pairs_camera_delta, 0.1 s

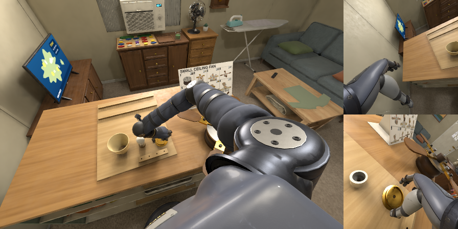R -64 144 808, -1 63 77, 87 -37 31, 81, tips 15 -1 124, 23 95 126, 6 94 126, -10 41 66, -21 40 59. L -465 205 190, 0 64 77, 64 59 -49, 96, tips 15 12 123, 21 -106 124, 4 -106 125, -13 -107 122, -28 -104 102. Base. Head -40 50. Camera 761, 0 -64 -77

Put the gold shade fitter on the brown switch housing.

R: position x=-1 y=+9 z=+14 grip=-5 thumb thumb_x=+0 thumb_y=+4 thumb_z=+0 index index_x=+0 index_y=-3 index_z=+0 middle middle_x=+0 middle_y=-4 middle_z=+0 ring ring_x=+0 ring_y=+0 ring_z=-1 little little_x=-1 little_y=+0 little_z=+0 | L: position x=+0 y=+0 z=+0 | base forward=+0 left=+0 turn_left=+0.0 | head pan=+0.1 tilt=+0.0
